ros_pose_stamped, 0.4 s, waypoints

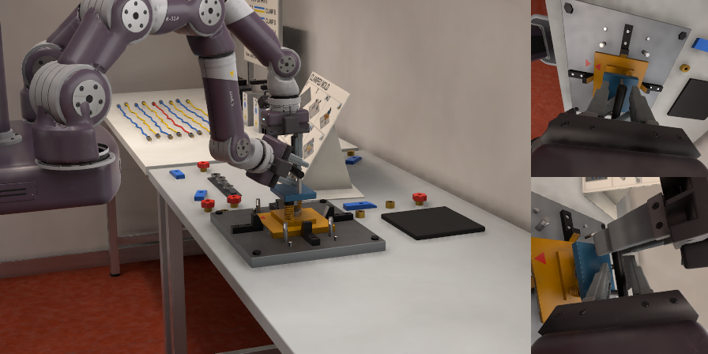R 544 56 144, 79 45 -42, 47 1 88, 34. L 536 97 148, 1 -4 -100, 100 0 1, 38. Base. Camera -70 -1571 592, 31 92 -26, 95 -32 -1
right_pose: {position: {x: 0.5437, y: 0.0563, z: 0.1437}, orientation: {x: 0.502, y: 0.676, z: 0.495, w: 0.213}}
right_gripper: {position: 0.0341}
left_pose: {position: {x: 0.5358, y: 0.0975, z: 0.1480}, orientation: {x: 0.708, y: 0.706, z: -0.009, w: 0.016}}
left_gripper: {position: 0.0378}
base: {forward: 0.0000, left: 0.0000, turn_left: 0.000}

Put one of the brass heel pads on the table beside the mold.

right_pose: {position: {x: 0.4956, y: 0.0266, z: 0.1649}, orientation: {x: 0.502, y: 0.678, z: 0.493, w: 0.215}}
right_gripper: {position: 0.0351}
left_pose: {position: {x: 0.5363, y: 0.0994, z: 0.1916}, orientation: {x: 0.708, y: 0.706, z: -0.011, w: 0.014}}
base: {forward: -0.0001, left: 0.0000, turn_left: 0.000}
